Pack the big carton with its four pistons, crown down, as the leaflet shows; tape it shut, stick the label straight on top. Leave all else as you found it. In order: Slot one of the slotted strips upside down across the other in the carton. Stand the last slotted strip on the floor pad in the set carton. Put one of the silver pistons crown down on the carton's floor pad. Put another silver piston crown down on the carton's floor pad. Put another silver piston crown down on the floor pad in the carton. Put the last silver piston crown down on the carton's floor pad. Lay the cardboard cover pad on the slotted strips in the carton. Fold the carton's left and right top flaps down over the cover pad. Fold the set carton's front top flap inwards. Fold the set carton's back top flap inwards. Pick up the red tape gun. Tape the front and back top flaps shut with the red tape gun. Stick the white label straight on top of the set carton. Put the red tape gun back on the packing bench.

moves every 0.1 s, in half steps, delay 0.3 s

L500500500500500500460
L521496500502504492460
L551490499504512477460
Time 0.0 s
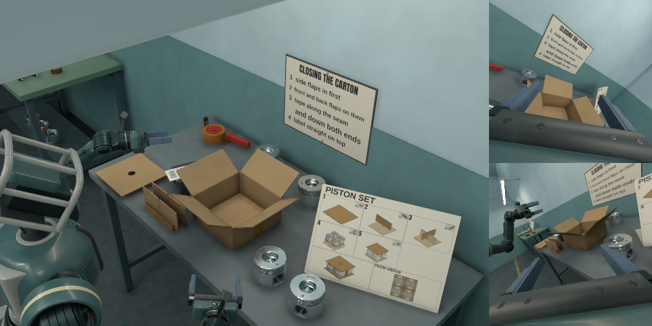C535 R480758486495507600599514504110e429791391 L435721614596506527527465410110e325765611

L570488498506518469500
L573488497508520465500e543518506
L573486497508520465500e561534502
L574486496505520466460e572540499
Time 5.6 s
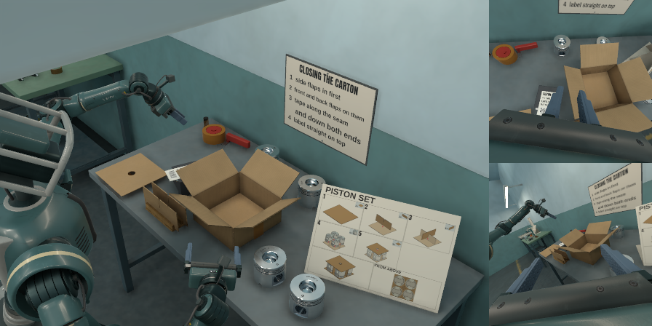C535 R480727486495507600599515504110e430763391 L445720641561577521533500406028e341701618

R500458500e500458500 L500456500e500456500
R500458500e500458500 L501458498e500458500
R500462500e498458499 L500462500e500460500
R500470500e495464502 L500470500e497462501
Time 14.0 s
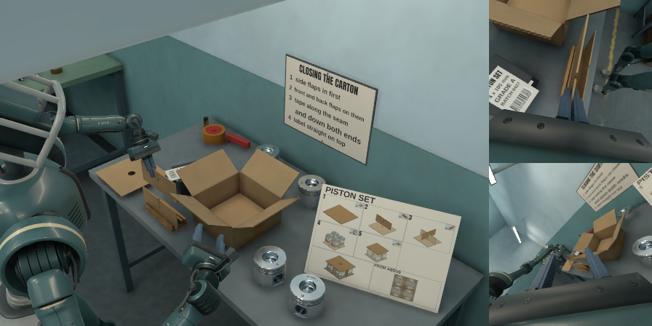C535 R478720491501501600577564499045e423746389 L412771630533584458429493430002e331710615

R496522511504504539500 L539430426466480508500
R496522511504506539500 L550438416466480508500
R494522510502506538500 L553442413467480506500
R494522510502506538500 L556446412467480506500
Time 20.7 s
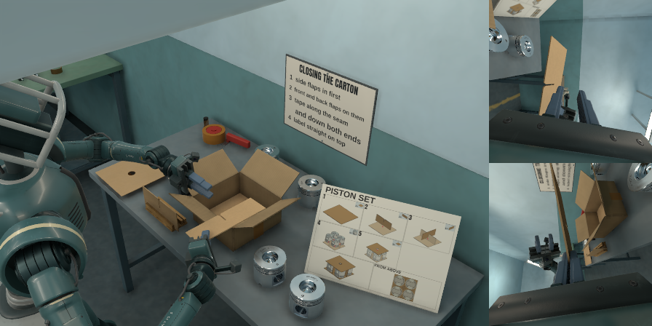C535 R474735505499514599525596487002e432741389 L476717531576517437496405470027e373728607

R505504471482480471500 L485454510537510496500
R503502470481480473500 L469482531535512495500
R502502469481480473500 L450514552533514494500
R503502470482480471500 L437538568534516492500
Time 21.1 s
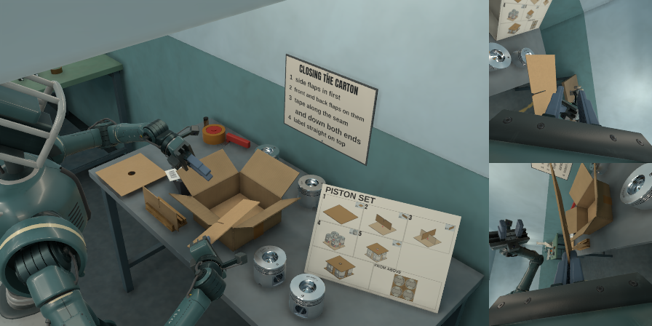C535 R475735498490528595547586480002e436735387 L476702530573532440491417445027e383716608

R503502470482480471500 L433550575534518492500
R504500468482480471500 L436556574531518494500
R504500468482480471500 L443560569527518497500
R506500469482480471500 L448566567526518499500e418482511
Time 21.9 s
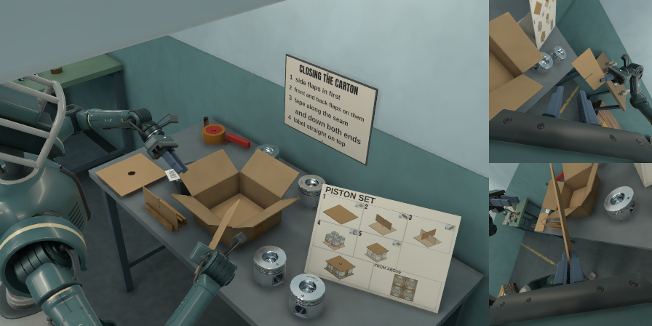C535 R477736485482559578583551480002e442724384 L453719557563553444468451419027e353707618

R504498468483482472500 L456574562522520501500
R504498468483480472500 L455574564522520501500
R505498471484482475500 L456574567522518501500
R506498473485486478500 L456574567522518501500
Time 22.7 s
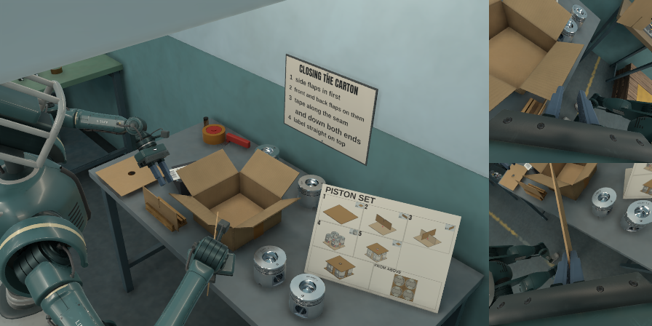C535 R478735472492582557599512497002e443716382 L434751585547572448445477419027e334703617

L457572565522518501500
L456572567522518501500
R500500500500500500500 L456572567522520501500
L463558553518516501500
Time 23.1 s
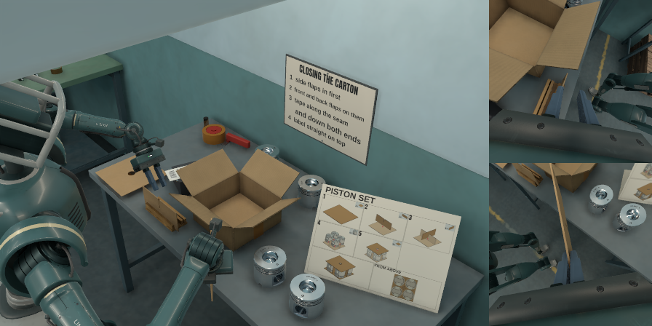C535 R479735468497587550600500505002e443714381 L423768601538581456433491426027e331702617

L483530527
L496508507504502500500
hold
L501498498
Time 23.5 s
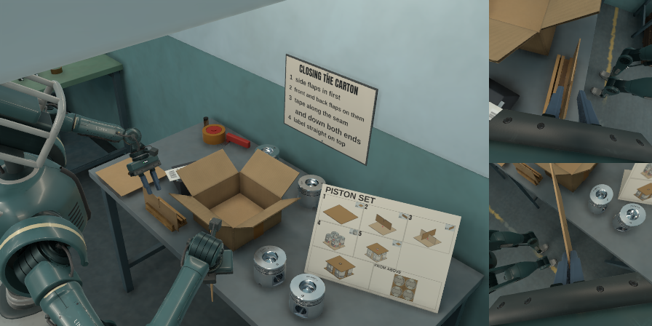C535 R479735468497587550600500505002e443714381 L416780612533586462425499433027e331704616

hold
hold
L501524498
L501548498
L501560498
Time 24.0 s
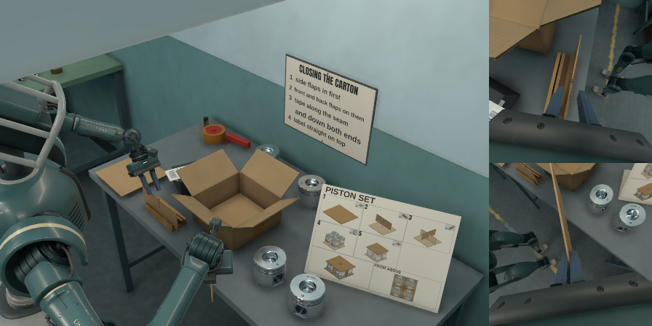C535 R479735468497587550600500505002e443714381 L416780612533587463425500434027e331704616

L500556500
L500534500
L498512499
hold
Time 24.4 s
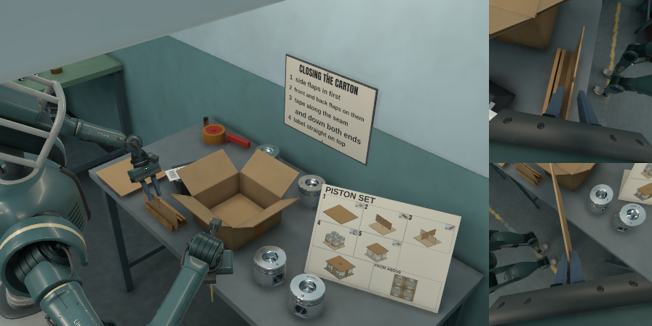C535 R479735468497587550600500505002e443714381 L416788612533587463425500434027e333708616

L500500500500500500473
hold
hold
hold
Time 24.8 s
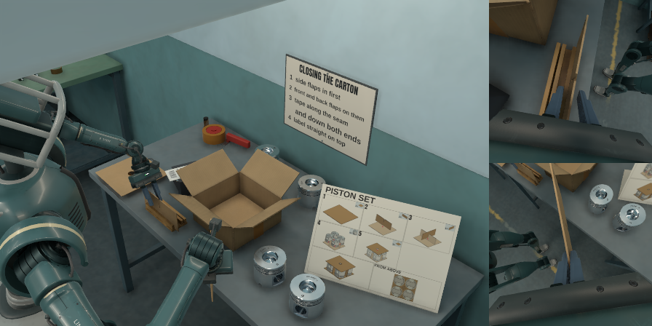C535 R479735468497587550600500505002e443714381 L416792612533587463425500434027e334710616

hold
hold
hold
hold
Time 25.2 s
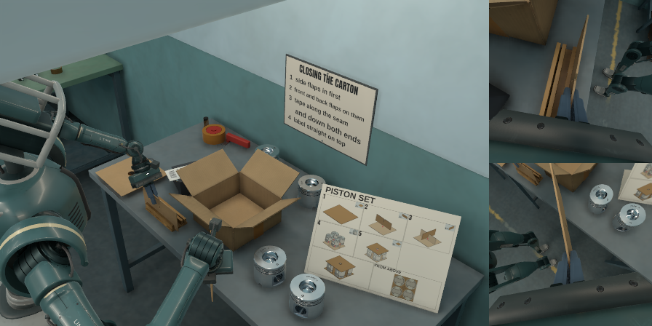C535 R479735468497587550600500505002e443714381 L416792612533587463425500434003e334710616

L495472504
L490448510
R500500500 L476444526
L468452537
L474444526
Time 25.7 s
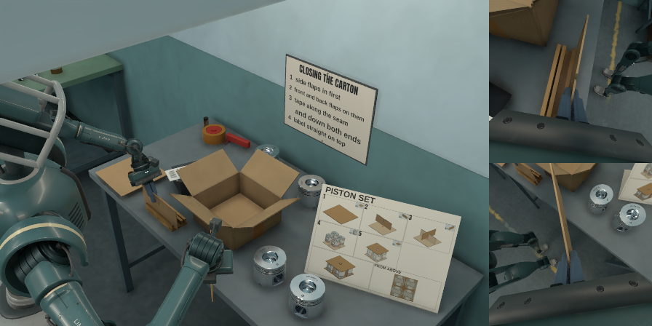C535 R479735468497587550600500505002e443714381 L416789613533587463425500434002e333709616

L489432503496500503500
L500432463491496509500
L504442431485494514500
L505452409480492519500
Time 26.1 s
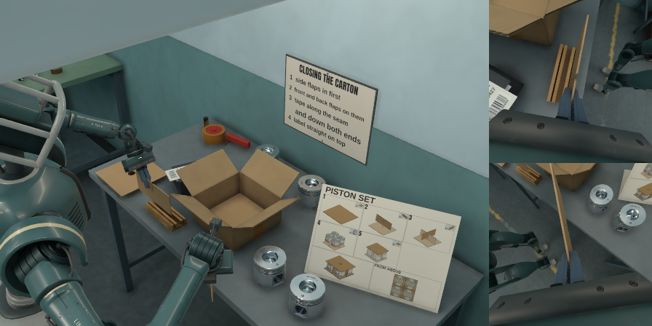C535 R479735468497587550600500505002e443714381 L411777618533587463425500434002e328700616

L507452398474492522500
L505454393474492522500
L505454393474490522500
L509454395476490523500
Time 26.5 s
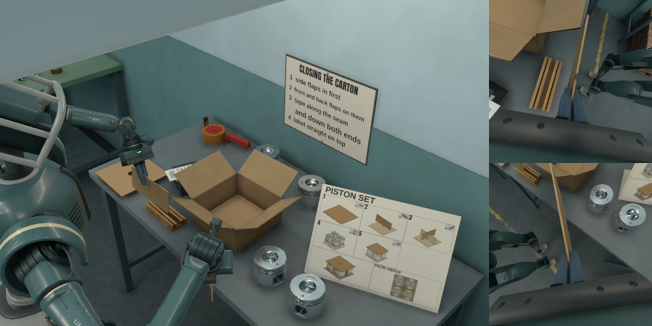C535 R479735468497587550600500505002e443714381 L411764603525585454430484431002e326696616

L513452399478490522500
L530454409490486517500e542522507
L549456422501480514500e555528508
L567458434515476511500
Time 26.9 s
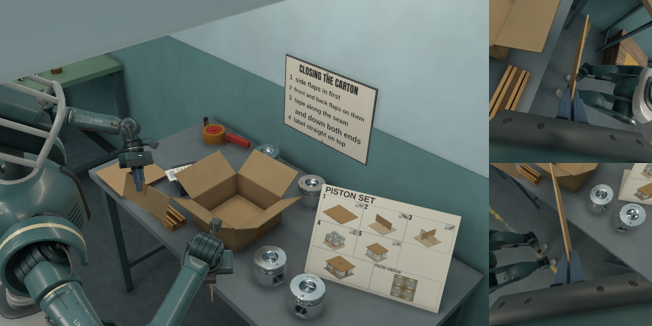C535 R479735468497587550600500505002e443714381 L413754580515579441439460431002e329699616

L578460443522474510500
L584460449526472508500
L584462449527472506500
L579468446526470503500
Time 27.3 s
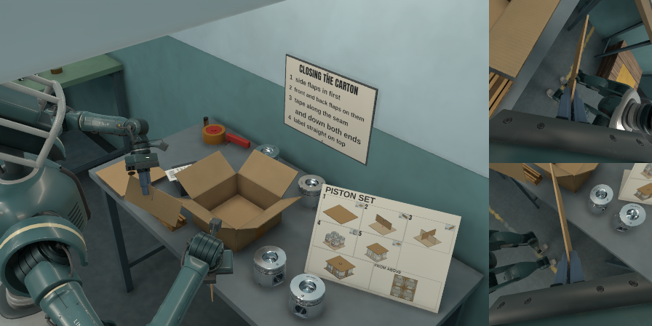C535 R479735468497587550600500505002e443714381 L424745564516583447454458421002e342706618

L571476443524470498500
L559490439522472489500
L551502437519474483500
L547506437518474480500
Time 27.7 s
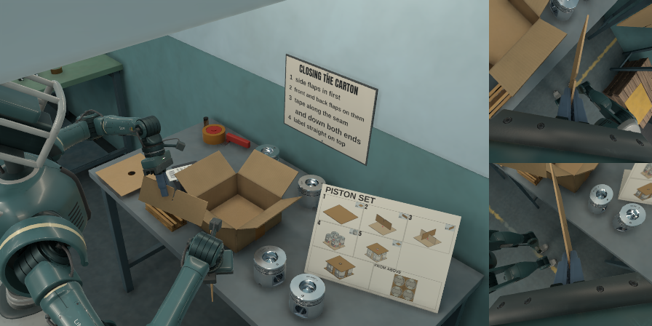C535 R479735468497587550600500505002e443714381 L441738552522592468474474407002e369711615

L547506437519474479500
L548508435517474478500
L542508441516476479500
L527504465511484485500
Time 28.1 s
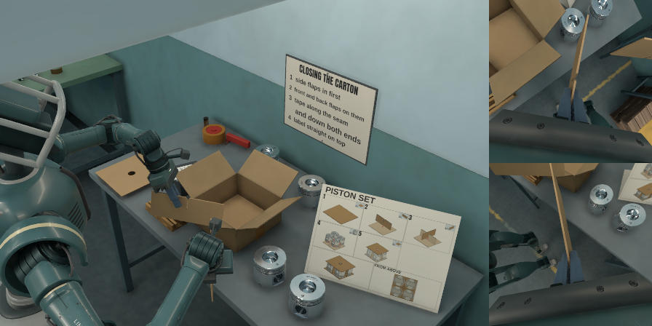C535 R479735468497587550600500505002e443714381 L452737538538592487491490401002e389711606

L509500489
hold
hold
B501500500
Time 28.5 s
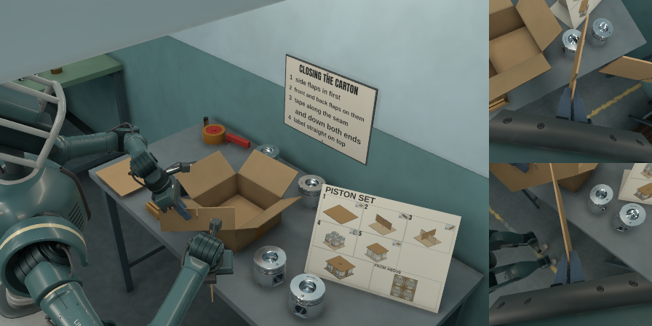C535 R479735468497587550600500505002e443714381 L460739528550587502504500400002e404711594

B507502505
B518505513
B531508523
B542511530
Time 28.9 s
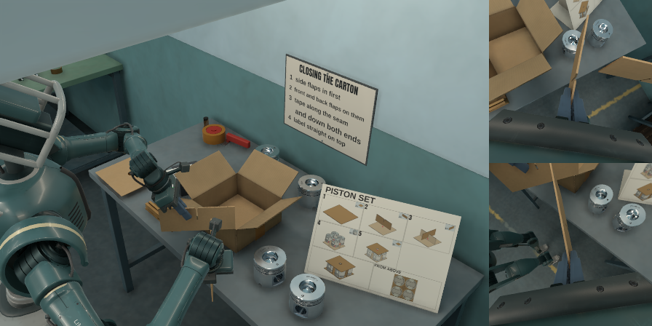C535 R480734469497586550600500505002e444714382 L460738529550586502505500400002e404711595

L503502502 B551514537
B557516542
B560517544
B561517544
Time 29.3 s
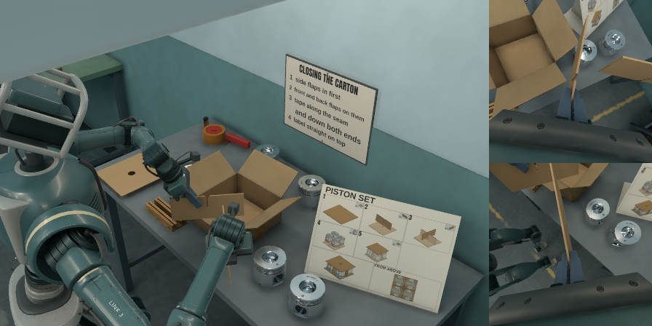C535 R494735490493586550599500514002e466714400 L469739548550586507513500401002e408711609

B558517543
B553515540
B545512534
B535509526
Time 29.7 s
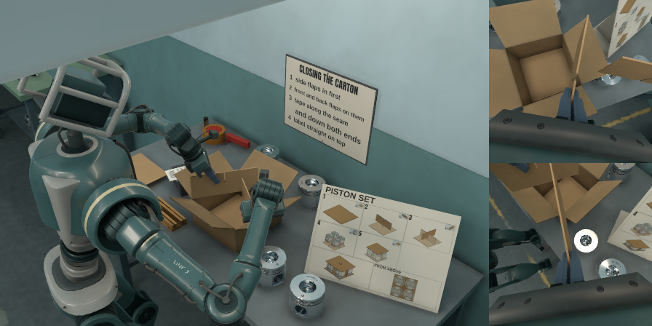C535 R511735521487587548597500525002e490714424 L480739576549587512524500403002e411711626

B523506517
B511503508
hold
hold
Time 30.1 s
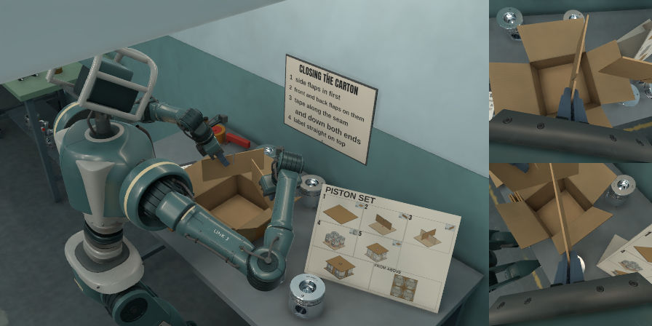C535 R522735547482587547594501534002e512714451 L485739599547587516533500406002e412711644

hold
hold
hold
hold
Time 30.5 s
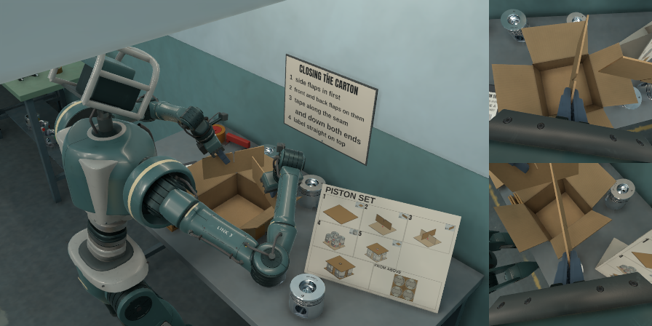C535 R522735548482587547594500535002e515714455 L485739600547587517534500406002e412711646

R491500500 L494546499
R482502499 L489590499500498500500
R486502501 L488598498
R496500500500498500500 L489580499
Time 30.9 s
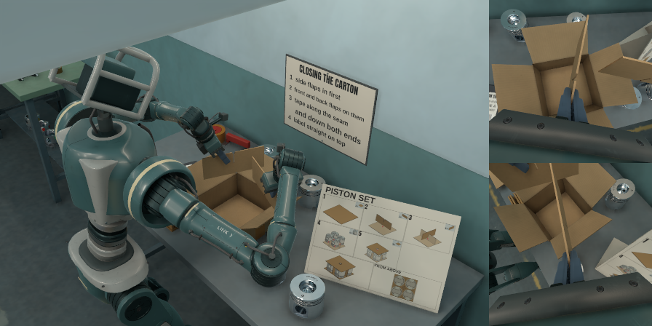C535 R522735549482587547594500535002e515714455 L485739600547586517534500406002e412711646

L494566499
L496554500
L498528499
L498508499
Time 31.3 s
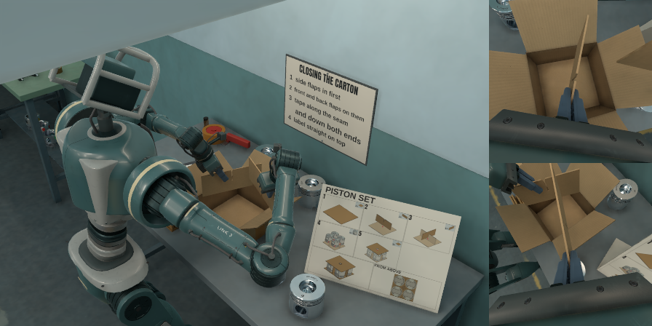C535 R520735549482587547593500536002e514714454 L483759600547587518535500406002e407721645

L500500500
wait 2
R488506542 L508516498500494500500
R477512581500498500500 L516532495500490500500
R474516600500496500500 L521542496500490500500
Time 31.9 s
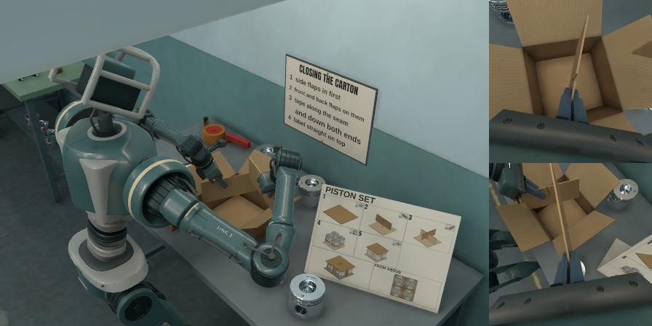C535 R520735549482587547593500536002e514714454 L483764600547587517535500406002e405724644

R474516600501496498500 L518538496500492500500
R471518596503496499500 L509522496
R472520590502496501500
R475522582502496501500 L500500500
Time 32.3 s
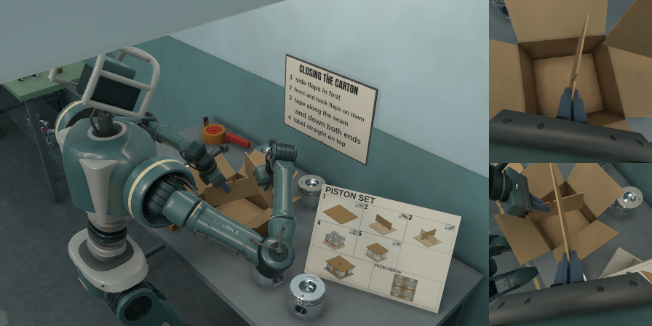C535 R517737562481587546593501537002e519721469 L486770599546587520540500408002e408727642

R478524572
R480524564501498498500 L500500500
R479524557500496500500
R487514536
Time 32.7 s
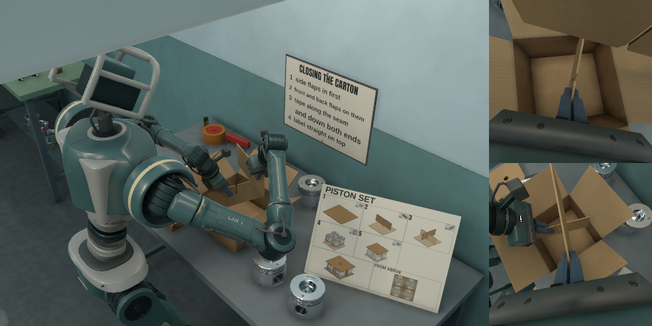C535 R511742582479587546591500540002e520726489 L487773599545587521542500409002e409729640

hold
hold
R501500498
hold
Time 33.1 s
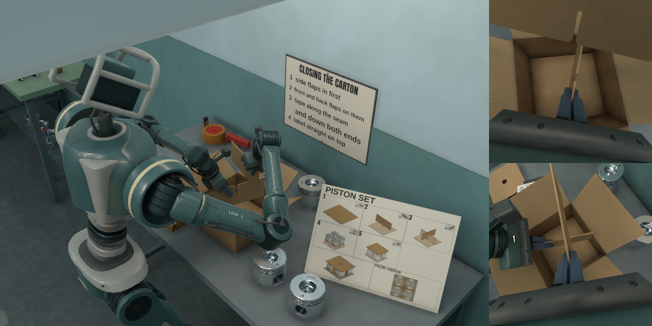C535 R507746594479587545591500542002e519728499 L487773599545587521542500409002e409729640

hold
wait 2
R490504490
R479506477
R474508472
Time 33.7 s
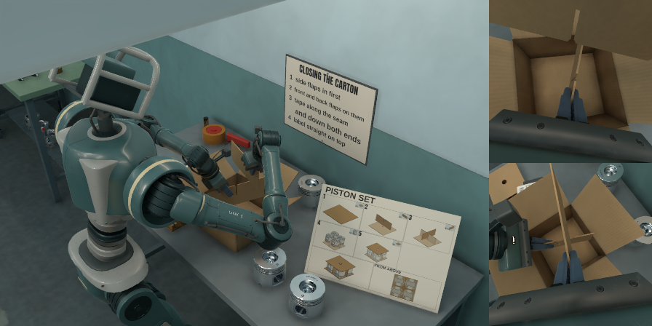C535 R507746594479587545591500542002e519728499 L487773599545587521542500409002e409729640

R475508475
R475508475
R475510475
R484516484
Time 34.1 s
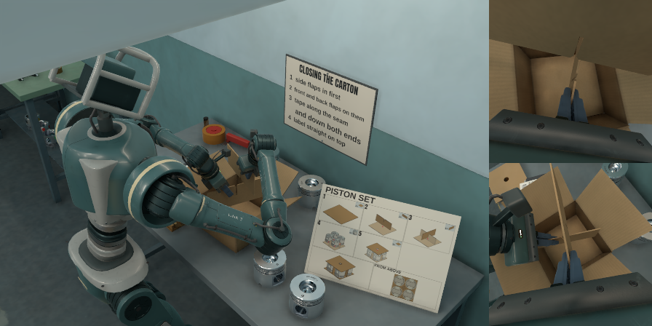C535 R503748589479587545591500542002e518730496 L487773599545587521542500409002e409729640

R494524494
R500532500
R502538501
R500544500
